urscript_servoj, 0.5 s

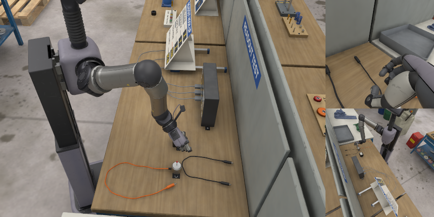R joints 135 40 -9 130 34 62 29, 406 -369 134, 56 -4 -83, -8 -100 0, 12, tips 14 22 89, 14 58 90, 5 37 62, -8 34 55. Torso joints 844. Base. Camera 49 -1067 1135, 22 67 -71, 95 -32 0
servoj([2.3643, 0.6913, -0.1519, 2.2672, 0.5918, 1.0778, 0.5106])
rq_move(216)
set_thumb([0.014, 0.022, 0.089])
set_index([0.014, 0.058, 0.090])
set_middle([0.005, 0.037, 0.062])
set_ring([-0.008, 0.034, 0.055])
set_torso([0.844])
set_base([0.000, 0.000, 0.0000])

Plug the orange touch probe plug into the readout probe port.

servoj([2.6612, 0.9058, -0.7903, 2.2072, -0.1083, 0.8803, 0.6434])
rq_move(212)
set_thumb([0.014, 0.021, 0.090])
set_index([0.015, 0.057, 0.091])
set_ring([-0.008, 0.034, 0.056])
